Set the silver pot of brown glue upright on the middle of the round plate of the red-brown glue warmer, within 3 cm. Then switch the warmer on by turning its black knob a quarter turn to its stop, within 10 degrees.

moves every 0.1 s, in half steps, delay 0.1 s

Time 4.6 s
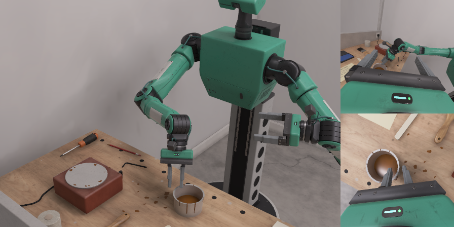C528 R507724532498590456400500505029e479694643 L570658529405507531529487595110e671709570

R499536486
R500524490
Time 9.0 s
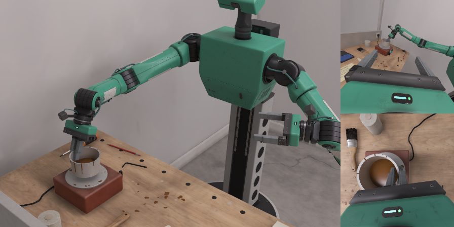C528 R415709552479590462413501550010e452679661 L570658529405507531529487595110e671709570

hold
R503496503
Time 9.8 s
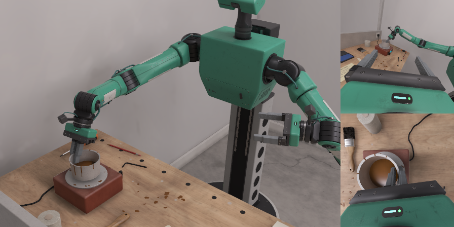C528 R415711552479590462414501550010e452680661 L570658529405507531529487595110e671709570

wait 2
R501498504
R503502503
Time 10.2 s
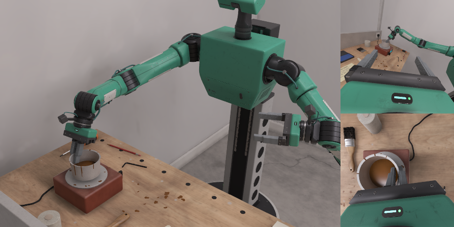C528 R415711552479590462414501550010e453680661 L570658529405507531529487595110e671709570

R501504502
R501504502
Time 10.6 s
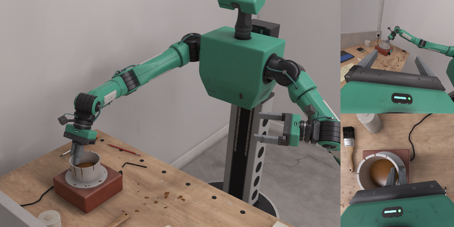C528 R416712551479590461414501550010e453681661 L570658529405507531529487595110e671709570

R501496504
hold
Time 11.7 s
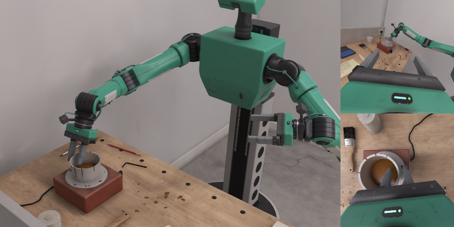C528 R416711552478589461414500550031e452681661 L564662532404515524522484596095e673708570

R506434523500500500505 L436540529502476475493
R491426539 L435542531501476473500
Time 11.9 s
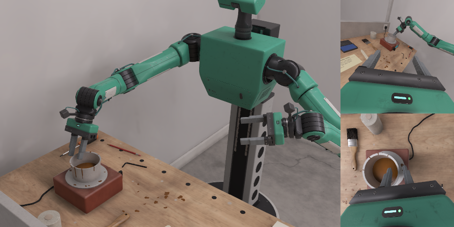C528 R417705553478589461414500550036e451679663 L557667534404524516512481598088e675705569

R472430551500500497507 L436542529501476473492
R452442561 L433542529503476472500
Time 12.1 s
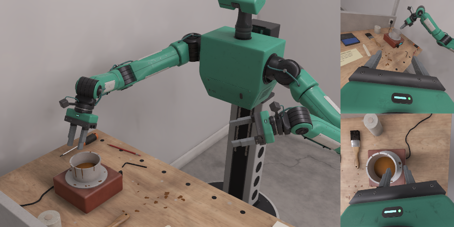C528 R415697558478589461414500550043e449677665 L550672537406533507501480598080e676700567

R441456564500500500507 L433542529504476473493
R442468558 L435542531504476473500
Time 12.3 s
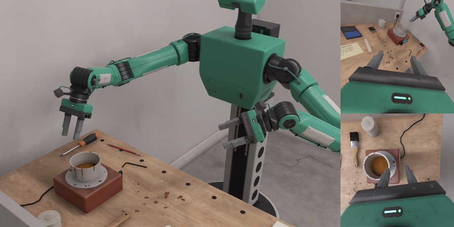C528 R410691564478590461414501550050e445674670 L543677540410543500490479597073e673697564

R451472551 L436542529503476472493
R465478536 L438540528501476473500
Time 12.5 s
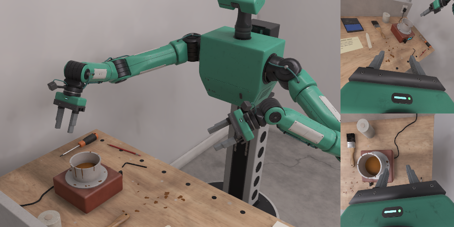C528 R403688570478589461414501550050e442672674 L535682542415552492479480596066e665697560

R476484525 L438542528501476473493
R490494513 L439542530503476472500
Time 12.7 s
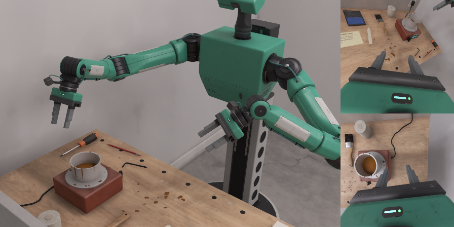C528 R400686573478589461414501550050e441671677 L529686545422561485468482593059e655698556

L437542531503474472492
L435544531501474473500
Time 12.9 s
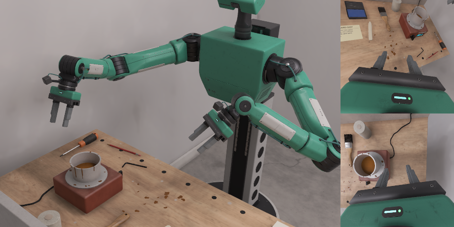C528 R399686574478590461414501550050e440671678 L522691548431569479458485589051e644699554

L431544533501474476491
L426546536498476481500
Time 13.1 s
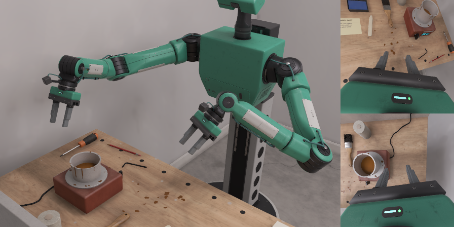C528 R399686574478590461414501550050e440671678 L514696551440575473448489585042e630700552

L421548537496476485496
L420546538494478492500
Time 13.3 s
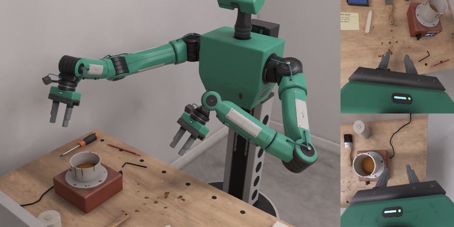C528 R399686574478590461414501550050e440671678 L506702555448579467440494580038e617701553

L417546538489482499500
L418544536487484506500e421506527
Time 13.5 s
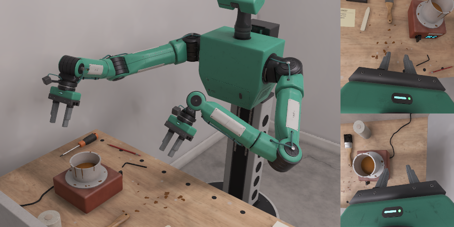C528 R399686574478590461414501550050e440671678 L496707559453579460433498574038e605702556

R504496502 L417544538485486510493e429480515
L416542536482488515500e433458506
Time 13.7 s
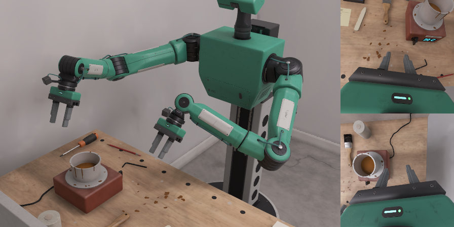C528 R399686574478590461414501550050e440671678 L487712563454576453429500570031e596703559

L419542533481490518500e432454509
L427538531481492518500e435458515
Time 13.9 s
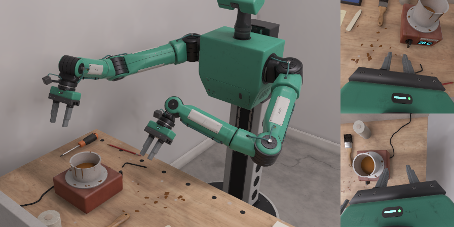C528 R399686575478590461414501550050e440671678 L477717566452569445425501566031e589698559

L439530527484494516500e442462517
L458520519489496512500e456474516
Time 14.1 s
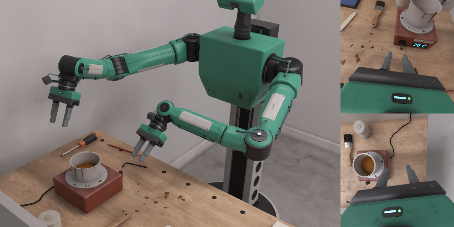C528 R399686575478590461414501550050e440671678 L469721569450562439423501564031e581694561

L476512512494498508500e473488512
L489506506e485488504
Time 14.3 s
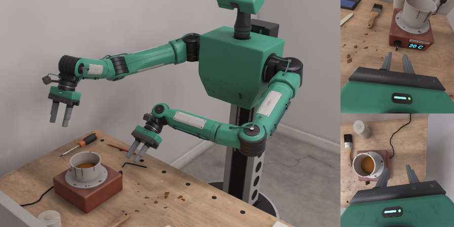C528 R399686575478590461414501550050e440671678 L465723571449557436422501563031e576691563

Le492484499
L501500502e493482498
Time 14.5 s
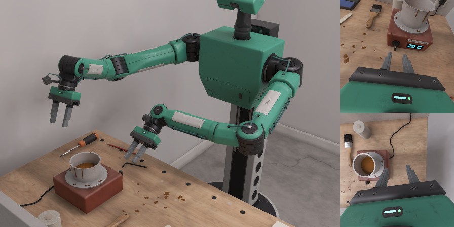C528 R399686575478590461414501550050e440671678 L464724571449556435422500562031e575689563

L501498502e496484498
Le497492500
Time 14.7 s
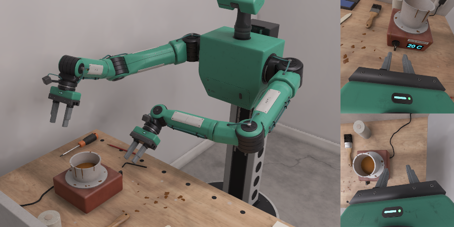C528 R399686575478590461414501550050e440671678 L464724571448556435422500563031e574687563

hold
hold
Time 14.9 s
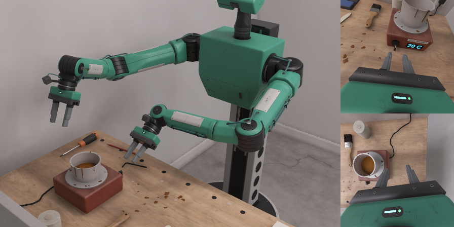C528 R399686575478590461414501550050e440671678 L464724572448556436422500563031e574686563

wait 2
R506496498 L506496501
hold
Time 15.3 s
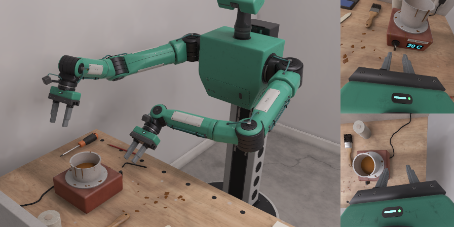C528 R399686575478590461414501550050e440671678 L464724572448556436422500563031e574686563

hold
hold
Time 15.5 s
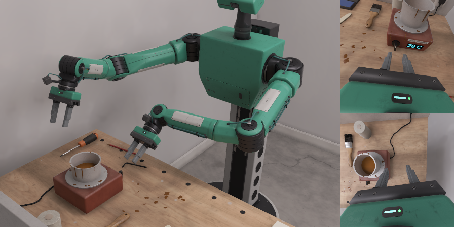C528 R399686574478590461414501550050e440671678 L464724572448556436422500563031e574686563

hold
L498504491498500501500e497492500
L493512482e494486499
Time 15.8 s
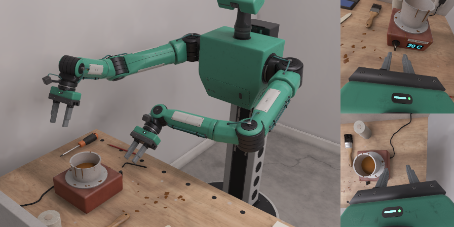C528 R399686574478590461414501550050e440671678 L464724572448556436422500563031e574686563

L489520471500498500500e487472500
L484528462e483464501
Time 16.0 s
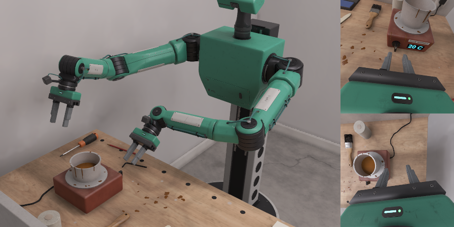C528 R399686574478590461414501550050e440671678 L463725570448556435422500563031e574684562

L482526463501498502500e478466505
L485524469501498502493e482476507
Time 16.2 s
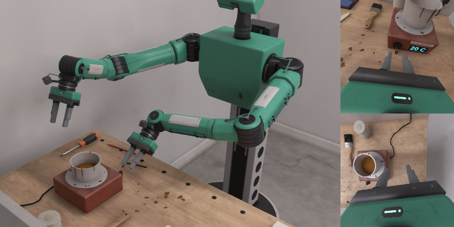C528 R399686574478590461414501550050e440671678 L461728565449556435421501562031e572680562

L487518475e488492507
L488512482500500500484e491504508
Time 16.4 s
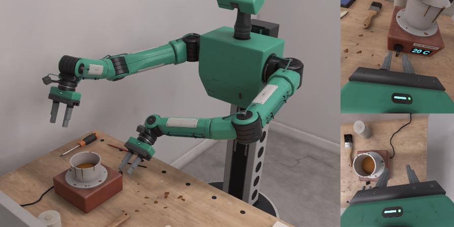C528 R399686574478590461414501550050e440671678 L459731562449556434421500561030e570677563

L494510489e492506506
L498504494
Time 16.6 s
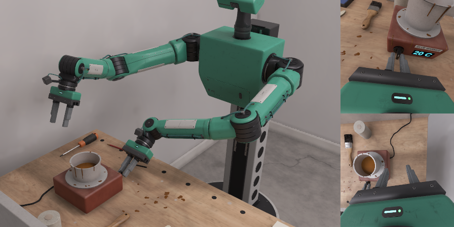C528 R399686574478590461414501550050e440671678 L457733560449556434421500561014e569677563

hold
hold
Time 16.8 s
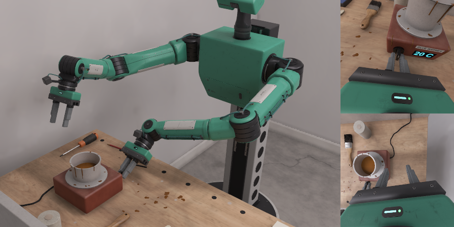C528 R399686574478590461414501550050e440671678 L456733559449556434421500561014e569677564

hold
L503498500486516483497
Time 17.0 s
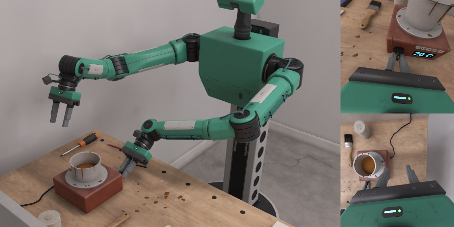C528 R399686574478590461414501550050e440671678 L456733559449556434421500561014e569677564

L504498499471532465500
L504498499461542452500
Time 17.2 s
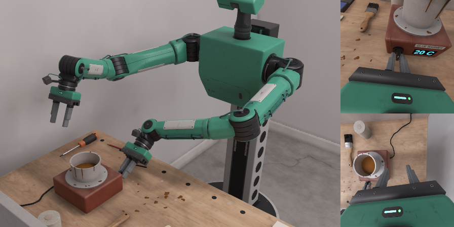C528 R399686574478590461414501550050e440671678 L456733559449556435427511567012e568676564

L506498501453548443500
L506498501448554437500e472440516
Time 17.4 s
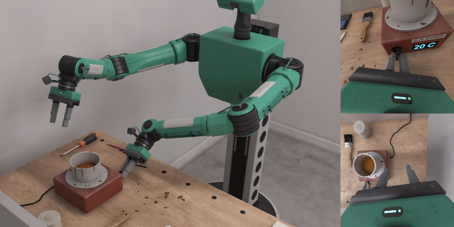C528 R399686574478590461414501550050e440671678 L456733559449555434442534574013e567671564

R503498500 L504500502447558432500
L503500500449556436500
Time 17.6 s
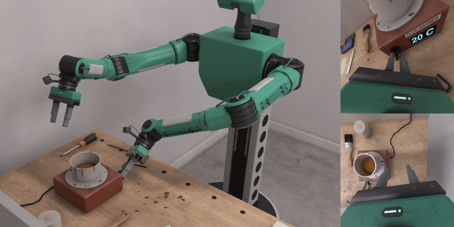C528 R399686574478590461414501550050e440671678 L457733559449555434470560574016e564664565

L501500502452554439500
L501502502458548446497e475452526
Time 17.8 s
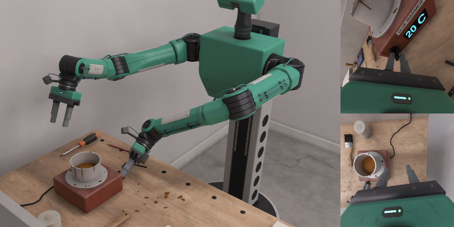C528 R399686574478589461414501550050e440671677 L457733558449555434500577564017e562658567

L503502503469540456500
R503498500 L502504506484522474500
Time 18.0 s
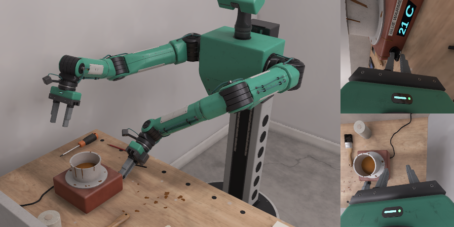C528 R399686574478590461414501550050e440671678 L457733558449555433525583549017e559652570

L502504506495508491500
hold
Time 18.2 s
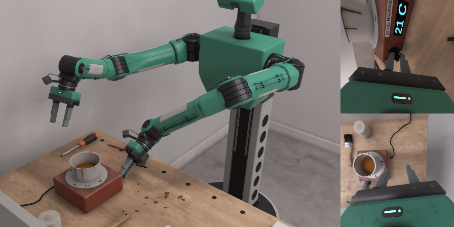C528 R399686574478590461414501550050e440671678 L457732558449554433534584543017e558649572

hold
hold
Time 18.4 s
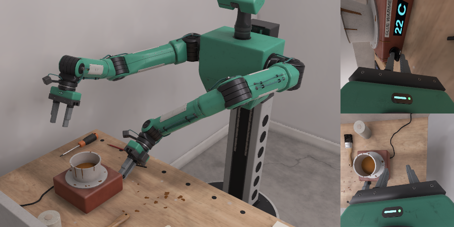C528 R399686574478590461414501550050e440671677 L457732558449554433534584543017e558649572

hold
L504504507503502497510
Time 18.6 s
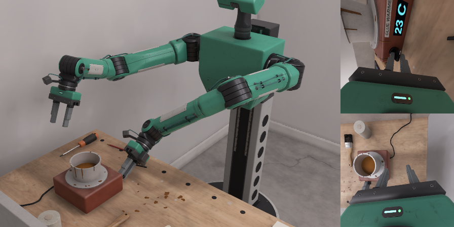C528 R399686574478590461414501550050e440671678 L457732558449554433534584543017e558649572

L505502509503502497515
L510490515503500500500
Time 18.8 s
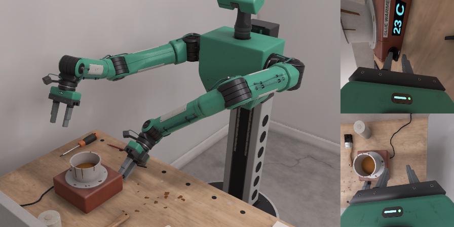C528 R399686574478590461414501550050e440671678 L457733559449556434535583543032e558649572

L519478523501500502508
R504496502 L532468539
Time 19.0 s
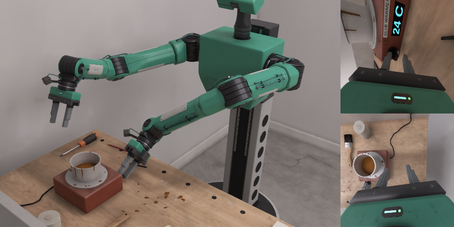C528 R399686574478590461414501550050e440671678 L458732561449556435535583543040e558648572

L541458549500500500510
L543454552
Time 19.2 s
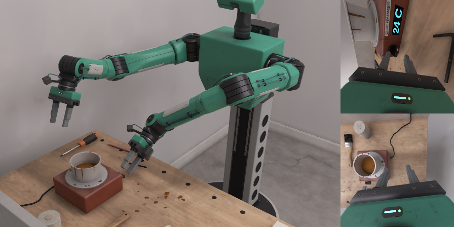C528 R399686574478590461414501550050e440671678 L461728566449556435535583543049e559645571

L539458548e510462502
L531468537
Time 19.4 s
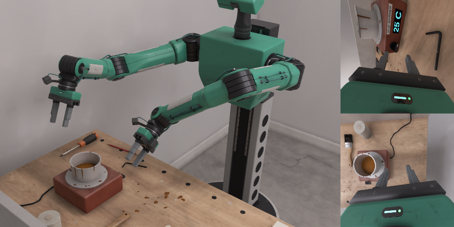C528 R399686574478590461414501550050e440671678 L466723571448556435535583543050e561641570

L523478525
L513490513
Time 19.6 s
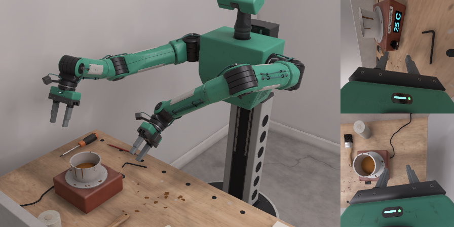C528 R399686574478590461414501550050e440671678 L469720575449556435535583543050e562637571

hold
hold
